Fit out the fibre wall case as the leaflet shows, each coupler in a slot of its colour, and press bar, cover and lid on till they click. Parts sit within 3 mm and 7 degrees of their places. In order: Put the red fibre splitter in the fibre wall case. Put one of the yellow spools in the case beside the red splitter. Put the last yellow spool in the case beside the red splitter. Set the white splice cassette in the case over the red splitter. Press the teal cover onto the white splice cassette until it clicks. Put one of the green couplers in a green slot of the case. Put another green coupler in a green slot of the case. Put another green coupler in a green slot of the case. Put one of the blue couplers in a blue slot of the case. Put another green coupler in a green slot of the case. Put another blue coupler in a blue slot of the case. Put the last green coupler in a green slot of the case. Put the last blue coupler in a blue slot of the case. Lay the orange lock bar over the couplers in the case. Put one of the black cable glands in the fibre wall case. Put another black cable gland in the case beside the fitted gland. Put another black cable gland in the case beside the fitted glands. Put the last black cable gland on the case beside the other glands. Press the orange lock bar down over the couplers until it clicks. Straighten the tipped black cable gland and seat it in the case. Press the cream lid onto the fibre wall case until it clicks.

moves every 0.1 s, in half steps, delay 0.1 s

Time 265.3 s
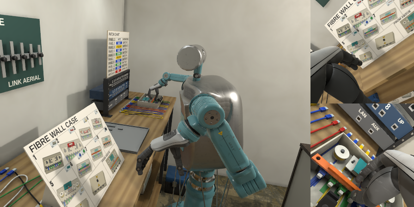C517 R505629695500600500402500518014t515532624i521562625m504560625e587576651 L512592386500600500600500498096t515512623i521394624m504394625e578599394

Rt500504500i500495500m500495500
Ri500495500m500495500
Rt500504500i500495500m500495500
Rt500499500i500495500m500500499
Ri500495500
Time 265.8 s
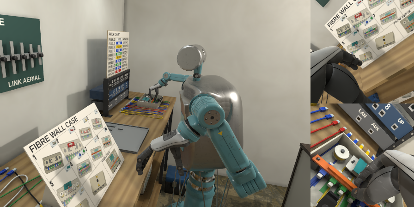C517 R505629695500600500402500518005t516535624i521555625m504554626e587576651 L512592386500600500600500498096t515512623i521394624m504394625e578599394

Rt500506498i500497498m500497498
Rt501513496i499494497m500494498
Rt501518494i499492496m500493498
Rt501511497i500495498m500496499
Rt500504499i500498499m500497499
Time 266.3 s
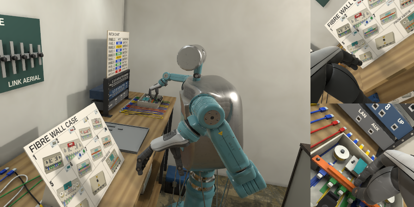C517 R505628695500600500402500518000t515538624i521553625m504553625e587576651 L512592386500600500600500498096t515512623i521394624m504394625e578599394

Rt500501500
hold
Rt500502499i500498499
Rt501503499i500497499
Rt501502499i500499499m501499499
R502502501t500497500i500504500m500505500
R503504506t500491502i500510501m500511501
R505506521t500488502i500511501m500512501
R504508522t499487502i500508501
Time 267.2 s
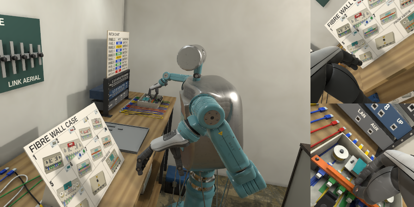C517 R506628697500600500402500518011t516535624i521560625m504561625e586576652 L512592386500600500600500498096t515512623i521394624m504394625e578599394

R502508514t499491501
R501506503t500498500
hold
hold
Rt500501500
Rt500505500i500495500m500495500
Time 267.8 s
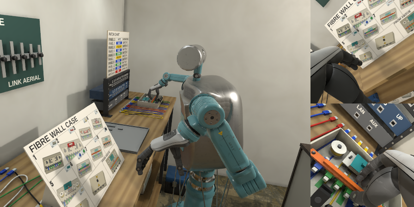C517 R506630699500600500402500518021t515529624i521564625m504564625e585576652 L512592386500600500600500498096t515512623i521394624m504394625e578599394

hold
Rt500504500i500495500m500495500
Rt500504500i500495500m500495500
Rt500504500i500495500m500495500
Ri500494500m500495500
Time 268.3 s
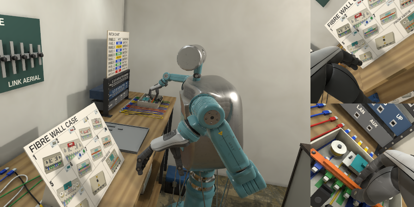C517 R506630699500600500402500518008t516534625i521557626m504557626e585576652 L512592386500600500600500498096t515512623i521394624m504394625e578599394

Rt500503499i500498499m500499499
Rt500507498i500496498m500499499
R500506500
R500510500t500508498i500495499m500497499
R500516500
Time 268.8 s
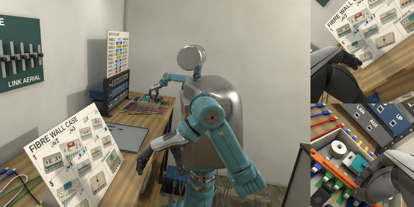C517 R506630699500600500402500518006t515535624i521555625m504556625e585576652 L512592386500600500600500497096t515512623i521394624m504394625e578599394

R500520500
R502524501t501508498
R502528501
R502528501
hold
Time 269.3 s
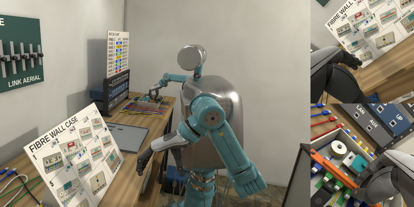C517 R506630699499600500402499518005t515535624i522554626m504555625e585576652 L512592386500600500600500497096t515512623i521394624m504394625e578599394

R502522501e500512500
R502516501e501510498
R502508501
R502502501
R502498501
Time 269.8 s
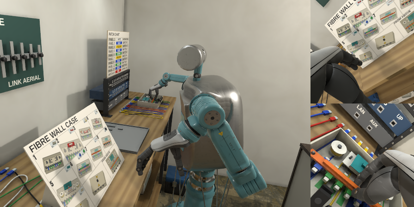C517 R506630699500600500402500518005t515535625i522554626m504555625e585577652 L512592386500600500600500498096t515512623i521394624m504394625e578599394

R502494501
R500492500i499495498m500497499
R500494500t500508498i499493497
Rt500509497i499492497m500496498
Rt500511497
hold
Rt500509497i499493497
R500500500t500503499i500498499m500499499
R500502500t500499500i500501500m500501500
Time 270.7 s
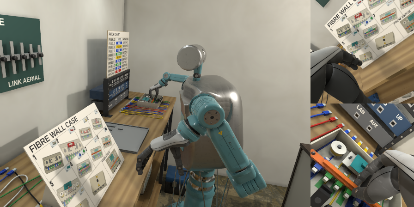C517 R506630699500600500402500518004t515536625i521555626m504555625e585577652 L512592386500600500600500498096t515512623i521394624m504394625e578599394

R500502500t500499500i500502500m500502500
R500500500i500500499m500501500
R499484502498502499500i500501500m500501500
R499466502493502496500t500496499i500504500m500504500
R502462501484504492500t500491499i500511500m500510500
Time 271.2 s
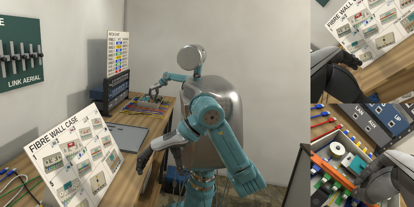C517 R506626699501600498402501519009t515534625i521557625m504558625e584576652 L512592386500600500600500497096t515512623i521394624m504394625e578599394

R500468500475506487500t500492500i500511500m500510500
R502474496470508484500
R505478491468508483500
R509484487470508484500
R511490483469506486500
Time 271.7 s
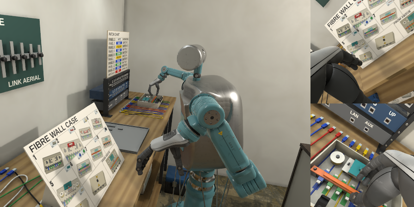C517 R507620697512596475404517522027t515526624i521568625m504568625e576573655 L512592386500600500600500498096t515512623i521394624m504394625e578599394

R513496480469506486500
R514500478469508486500
R514502478468508488500
R513504480468508488500
R513508480468508488500
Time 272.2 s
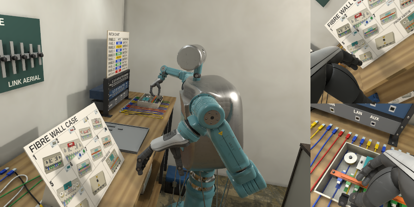C517 R512619690520581445409536521028t515526624i521568625m504568625e566571656 L512592386500600500600500498096t515512623i521394624m504394625e578599394

R513510480470508489500
R510518485472506490500
R506522489477504492500
R502516496488502496500
hold
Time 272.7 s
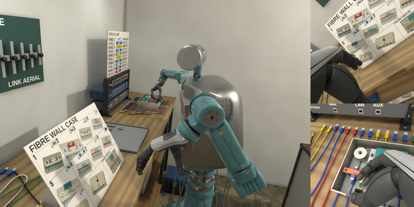C517 R514622686523566428413547516028t515526624i521568625m504568625e557572656 L512592386500600500600500498096t515512623i521394624m504394625e578599394

hold
hold
hold
R507512499
R513522496
R515526497
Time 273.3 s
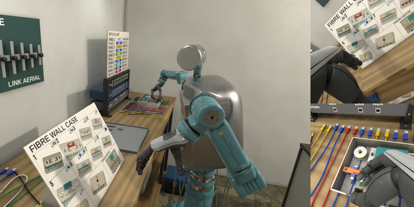C517 R515624686523566429413547516028t515526624i521568625m504568625e559572656 L512592386500600500600500497096t515512623i521394624m504394625e578599394

R513522498
R507514499
Rm500502501
Rt500506500i500495500m500497501
Rm500496501
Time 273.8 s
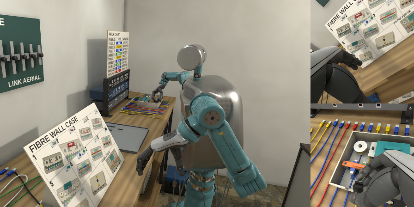C517 R517627685522567429413546516026t515526625i521568625m505566625e561572656 L512592386500600500600500497096t515512623i521394624m504394625e578599394

R501506498497500496500t500506500i500495500m499495500
Rt500505500i500495500m499495500
Rt500505500i500495500m500495500
Rt500503500i500495500m500495500
Rt500499500i500494500m500500499
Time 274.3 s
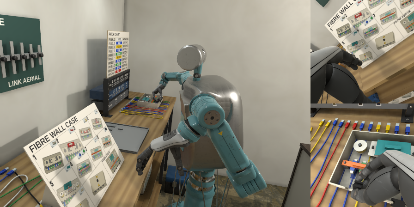C517 R517627685522566428413547516012t515533625i521560626m504559626e560572656 L512592386500600500600500498096t515512623i521394624m504394625e578599394

Rt500505499i500498499m500498499
Rt501511497i499496498m500497498
Rt501516495i499494497m500495498
R500500500t501515495i499492497
hold
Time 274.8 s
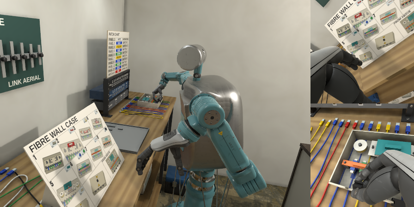C517 R517627685523566428413547516009t515534625i521559625m504559625e560572656 L512592386500600500600500498096t515512623i521394624m504394625e578599394

hold
R500486500503500499500
R501474498507498499500
R500474496518496500500
R498484495529492501500
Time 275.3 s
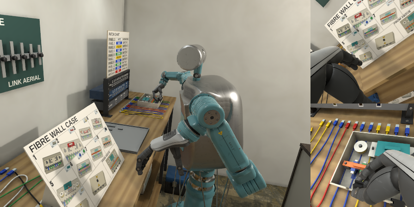C517 R517625685523567430413547517009t515535624i521559625m504559625e562572656 L512592386500600500600500498096t515512623i521394624m504394625e578599394

R499490493536490501500e565508493
R500490491536492501500e559508490
R498492490535492502500
R499494488535490502500
R499496488536490501500
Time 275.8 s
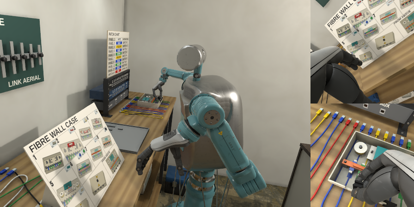C517 R517622684527585455412541523009t515535624i521559625m504559625e578572654 L512592386500600500600500498096t515512623i521394624m504394625e578599394

R502498488536490501500
R502498488535490502500
R502498488535490502500
R500500487535490502500
R500500487535490502500
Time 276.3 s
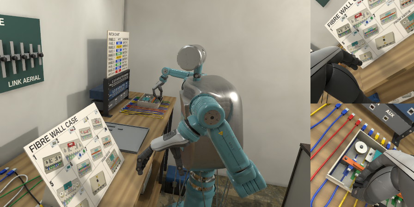C517 R517622682529595491409530527009t515535624i521559625m504559625e591571650 L512592386500600500600500498096t515512623i521394624m504394625e578599394

R502500488535490502500
R502500488535492502500e531500484
R502502488537492503500e529502484
R500502487537490503500e526500484
R503504486535490502500e521498486
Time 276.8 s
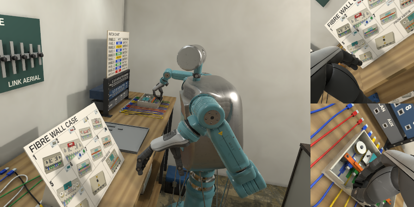C517 R517622680525594524406518528009t515535624i521559625m504559625e599570646 L512592386500600500600500498096t515512623i521394624m504394625e578600394

R502504488535490502500e520500488
R503506490535490502500e520504488
R501508489535490502500t500513496
R500510491537490503500
R502510492536490505500
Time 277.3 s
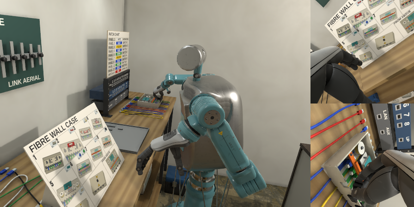C517 R518623678520581555403508523009t515535624i521559625m504559625e603571643 L512592386500600500600500498096t515512623i521394624m504394625e578599394

R503510495532492503500
R502510496528492503500
R499508497517496502500
R500504500506498501500
R500500500
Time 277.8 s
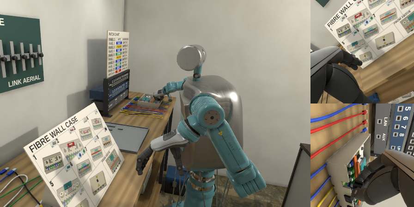C517 R518625678514567573402500518009t515535624i521559625m504559625e605574642 L512592386500600500600500498096t515512623i521394624m504394625e578599394

hold
hold
R499510502
R499518502
R498524499
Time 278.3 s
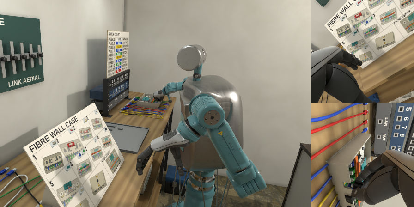C517 R518626678514567573402500518009t515535624i521559625m504559625e605574642 L512592386500600500600500498096t515512623i521394624m504394625e578599394

R498524499
R500522500e495512502
R500520500e496516500
R500512500e496510500
hold
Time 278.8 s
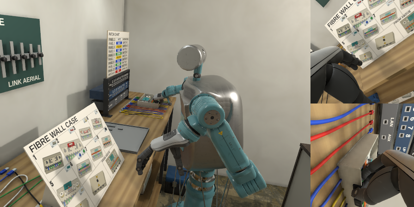C517 R517632678514567573402500518009t515534625i521559625m504559625e604577642 L512592386500600500600500497096t515512623i521394624m504394625e578599394

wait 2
Rt500507498i500496499m500497499
Rt500501500i500499500m500499500
Rt500499500i500501500m500501500
Rt500499500i500502500m500502500
Rt500498500i500502500m500503500
Rt500498500i500503500m500503500
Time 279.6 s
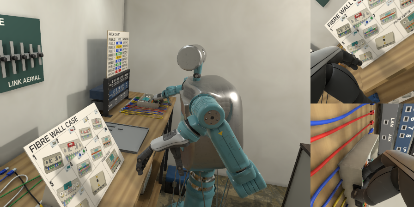C517 R517632678514567573402500518013t515532625i521561626m504560626e604577642 L512592386500600500600500498096t515512623i521394624m504394625e578599394

Rt500494500i500505500m500506500
Rt500496500
Ri500503500
hold
hold
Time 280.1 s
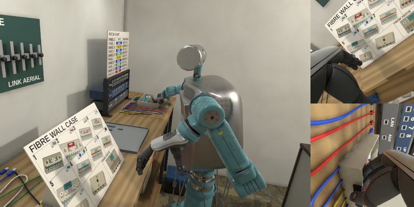C517 R517632678514567573402500518024t514528625i521566626m504567626e604577642 L512592386500600500600500497096t515512623i521394624m504394625e578599394

hold
R500494500t501498500i500502500m501501500
R500484500
R500468500t500496500i500504500m500503500
R499452497t500491500i500508500m500508500
R490444486493498501500i500508500m500508500
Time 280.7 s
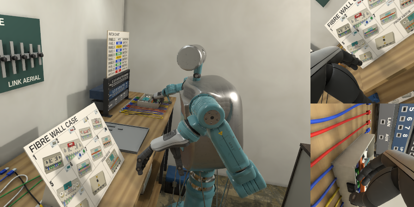C517 R517626678513567573402500518033t515523625i521571626m504571626e605574642 L512592386500600500600500498096t515512623i521394624m504394625e578599394

R470444466486496502500
R452456445482494504500e468496522
R439476427480494503500e448508534
R433492420478494502500
R430498418478492502500
